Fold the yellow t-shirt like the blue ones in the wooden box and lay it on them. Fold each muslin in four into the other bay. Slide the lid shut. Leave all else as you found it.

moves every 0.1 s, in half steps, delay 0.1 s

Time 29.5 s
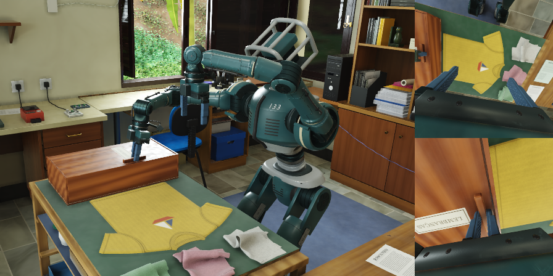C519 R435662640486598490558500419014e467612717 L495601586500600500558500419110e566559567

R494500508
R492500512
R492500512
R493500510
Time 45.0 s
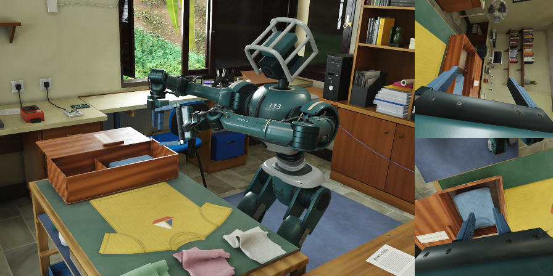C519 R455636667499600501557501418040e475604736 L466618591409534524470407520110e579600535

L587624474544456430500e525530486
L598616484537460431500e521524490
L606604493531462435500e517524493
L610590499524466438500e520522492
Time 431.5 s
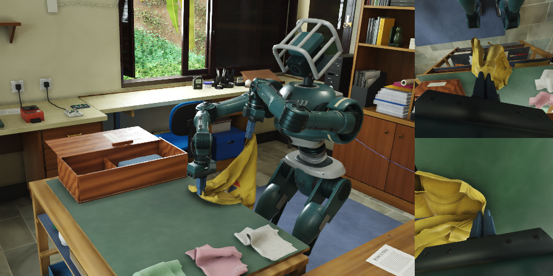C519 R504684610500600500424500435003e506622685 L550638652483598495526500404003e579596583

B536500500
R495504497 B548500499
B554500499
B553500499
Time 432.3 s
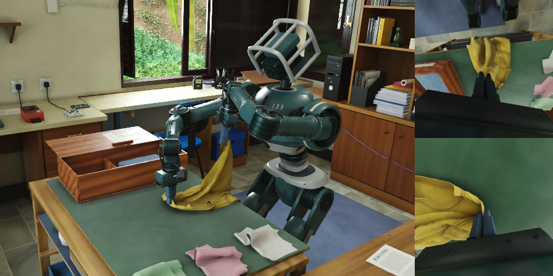C519 R475684590500600501424501436003e479622666 L521638632483599496526500403003e552596563

hold
hold
hold
hold
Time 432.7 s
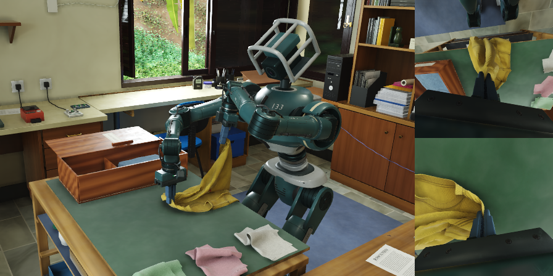C519 R476684591500600500424500435003e478622665 L522638632483598495526500403003e551596563

hold
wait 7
R496500498502494501500 L504506502500502500500
R491498495503488504500 L508512506500506500500
R484498492504482504500 L511520510500508500500
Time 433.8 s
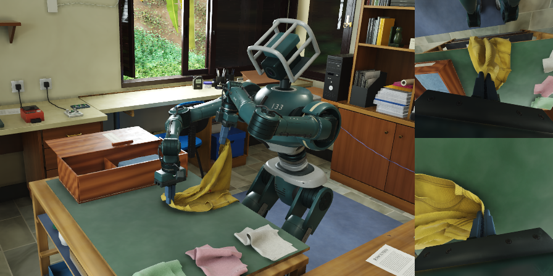C519 R475684591500600501425501434003e478622665 L522638632483598495525500403003e551597563

R480498490504476504500 L513524513500510500500
R477498488505472507500 L514530516499514502500
R473496486506468510500 L512534517499516502500
R470496485506468510500 L507538517501516503500
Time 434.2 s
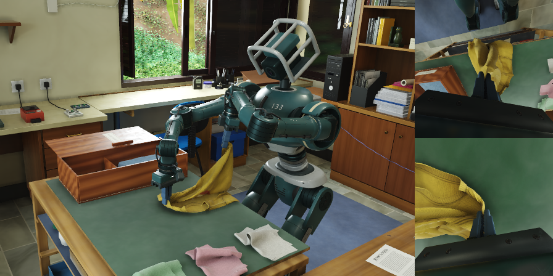C519 R471683589496600504437501423003e480621661 L525643635482598496518500402003e550599564

R470498485506468510500 L505538516501516503500
R471498486505468512500 L502538514501516503500
R470498485504468513500 L498540513499516502500
R470498485503468513500 L495540513499516502500
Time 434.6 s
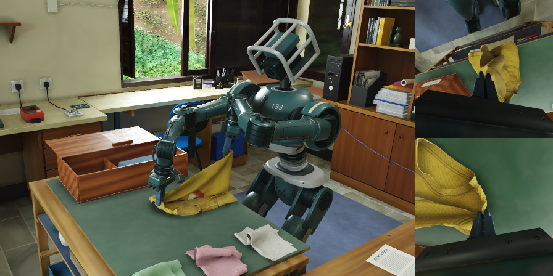C519 R464683585486599506460500408003e484620654 L526653639480598499504500400003e548605565

R470500485504468511500 L492542512500516504500
R468498484504468513500 L487542513502518505500
R466498483504470515500 L484544514502518505500
R466498483502470514500 L480544517501516507500
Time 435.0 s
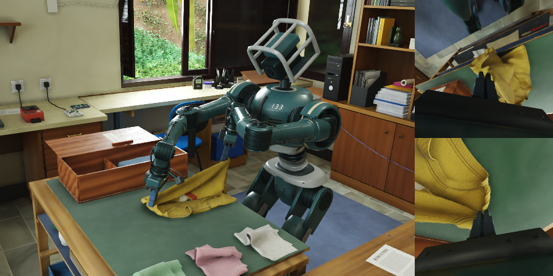C519 R457683582476597505482501402003e487619651 L524662642477597502491500400003e547610566

R466500483500470513500 L478544518501516507500
R468500484500470513500 L477542515501516507500
R471500486500474513500 L478538513501516507500
R479500489499480511500 L481530511502512505500
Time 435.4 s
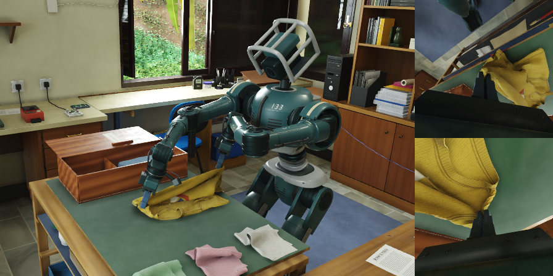C519 R450683578467594499504500400003e487619651 L519671645472596505480500402003e546615568

R484500492498486508500e498494499 L485522508502508505500
R491500495500492504500e500492496 L491512504501504503500
hold
hold
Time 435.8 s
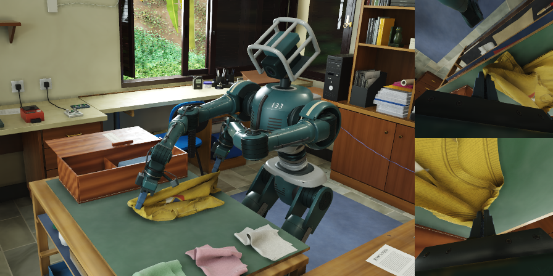C519 R448683577462593496513501401003e487619650 L516676646470595508475500403003e546617568

R498498499
hold
hold
hold
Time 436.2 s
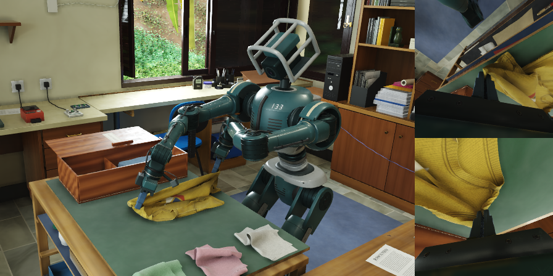C519 R447683577463593496513501401003e487618650 L516675646470595508475500403003e546617568

hold
L500500500500500500540
L500500500500500500540
L502500501500500500540
L502500501500500500531
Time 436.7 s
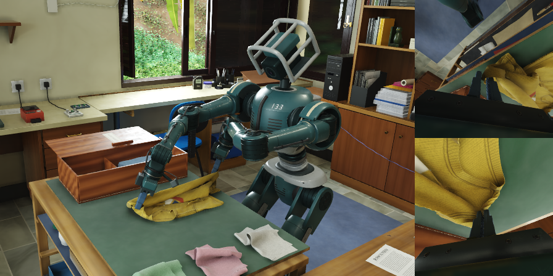C519 R447683577462593496513500401003e487618650 L516675646470595508475500403022e546617568

hold
hold
hold
hold
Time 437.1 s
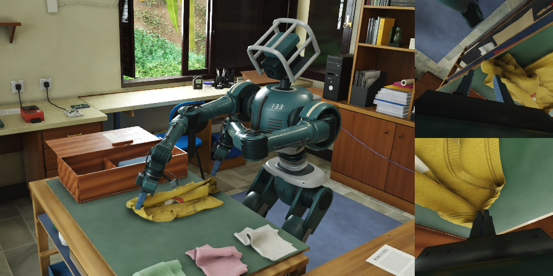C519 R447683577462593496513500401003e487618650 L516675646470595508475500403044e546617568

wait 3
L504480493500496500500
L507458486499490497500
L510438476500482496500
Re500498500 L515430465500476496500e513456479
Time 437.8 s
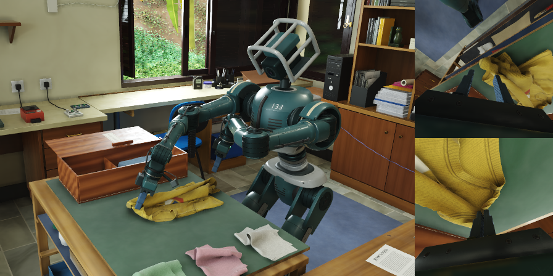C519 R447683577462593496513500401003e487618650 L517667644471596505482500402044e547613566

L518436451498470495500
L515446438499466493500
L509456424501464494500
R500500500 L504464412501462494500
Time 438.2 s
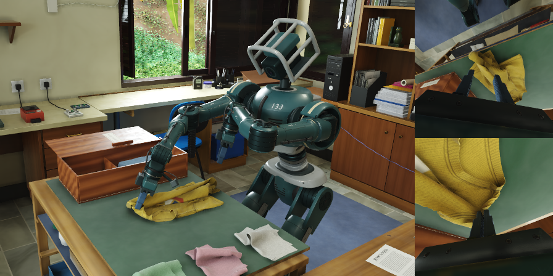C519 R447683577462593496513500401003e487618650 L521655630475597499506500400044e553606558

L500472406501462494500
L499480405501462494500
L497490404501462494500
L496498406501464494500
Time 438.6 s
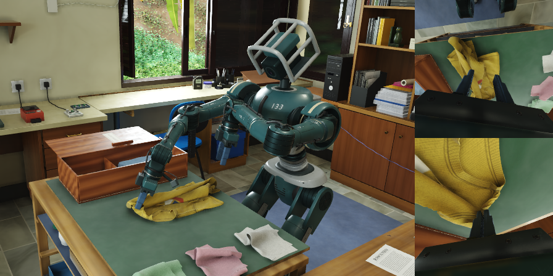C519 R447683577462593496513500401003e487618650 L520651613479598494531501405044e562605549

L495506412500466496500
L495510421500470496500
L496510437501476498500
L496510455501482498500
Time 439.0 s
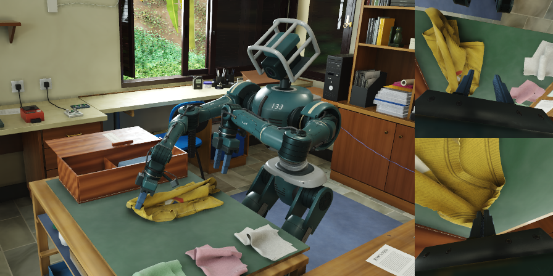C519 R447683577462593496513500401003e487618650 L519652593485598491554500416044e575607540

L497506476
hold
hold
hold
hold
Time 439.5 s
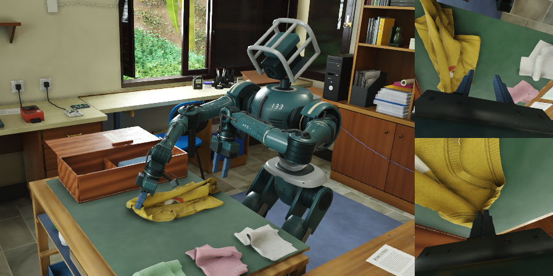C519 R447683577462593496513501401003e487618650 L519653590486599490557500418044e576607539

hold
L501500503
hold
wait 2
R500500500500494500500 L492504498
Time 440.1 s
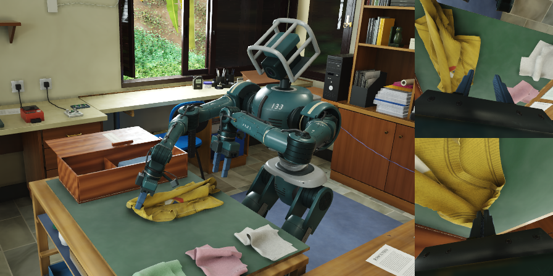C519 R448683577462593496513500401003e487618650 L519653590486599490557500418044e576607540

R499498502500488500500 L484508496501500498500
R496498503499480502500 L474514494502498496500
R495498502499474502500 L468520493504498496500
R495496502499470502500 L463526493504500496500e480504512
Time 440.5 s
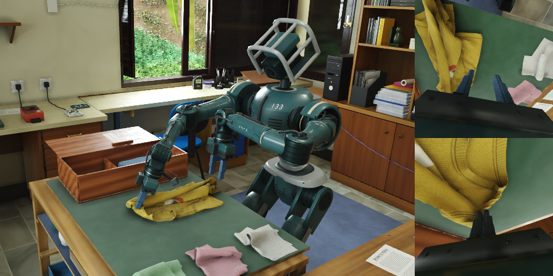C519 R447682577463592490526500403003e484618654 L514656589488599492558500419044e573609541

R494496504499466502500 L462528490503500495500e481510511
R494498504499466502500 L462530490503500495500e481514511
R494498504499466502500 L464534491504500497500
R494498504499464502500 L466536492504500497500
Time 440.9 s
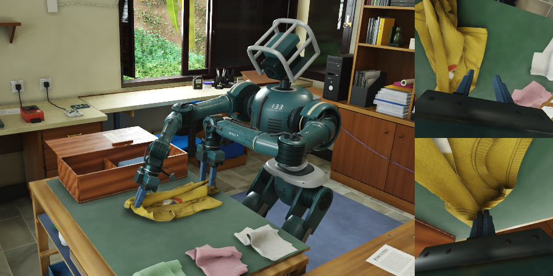C519 R446682578465592480549500413003e480618661 L506663587492600494558500418044e569612544

R493500505499464502500 L469538491502500496500
R491500504499466502500 L472542493502500496500
R491500504499466502500 L475544492
R494500504499468502500 L479544494501500498500
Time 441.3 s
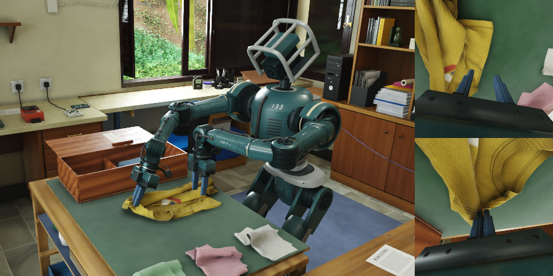C519 R444682579470591472568500427003e477618666 L500670586495600496558500419044e566615546

R494500504499472502500 L480540495501500498500
R494500504499478502500 L486532497
R495500502500484500500 L490522497
R497500501500492500500 L496512498
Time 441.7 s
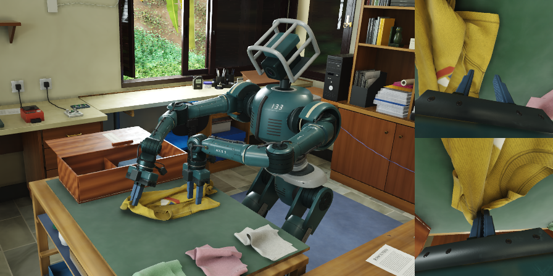C519 R443682579475591466581500441003e475619670 L496678585496600496558500419044e564619548

hold
L500500500
hold
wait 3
L496504498501500498500
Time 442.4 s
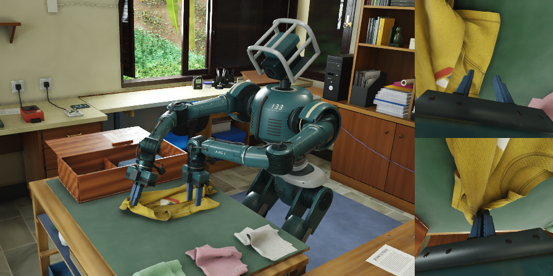C519 R443682579476591465582500443003e475620670 L496679585496600496558500419044e563620548

L491508495
L488514496503500499500
L487518495503502499500
L487524495502502496500
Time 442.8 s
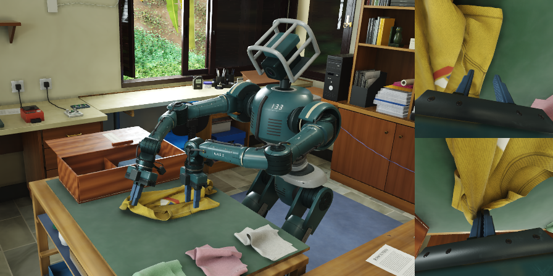C519 R443682579476591465582500442003e475620670 L494681584497600498558500419044e563621549

L488526496502500496500
L492526498502500496500
L496524498502500496500
L498520499
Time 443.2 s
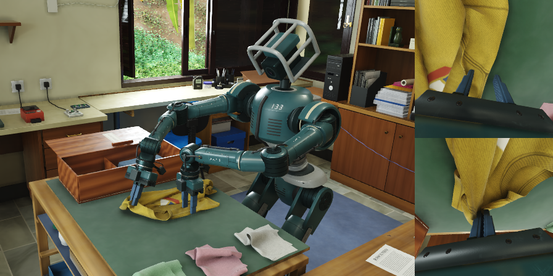C519 R443682579476591465582500443003e475620670 L492687583500600499557500418044e560625552

L498514499
L500506500
L500502500
hold
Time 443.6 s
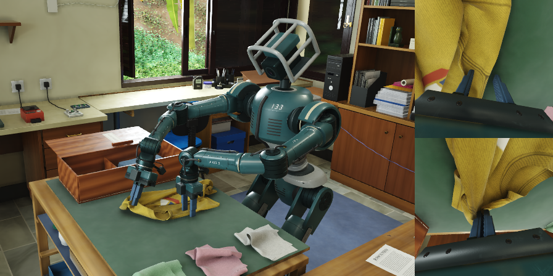C519 R443682579476591465582500443003e475620670 L492689583500600500557500418044e560626553

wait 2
L500500500501500498492
hold
L500502500500500500500
hold
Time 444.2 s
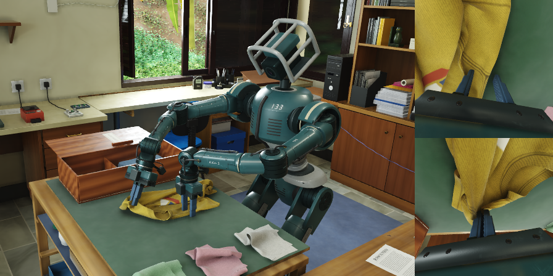C519 R443682579476591465582500443003e475620670 L492689583501600500557500418044e560626553

hold
hold
L501500498500500500491
hold
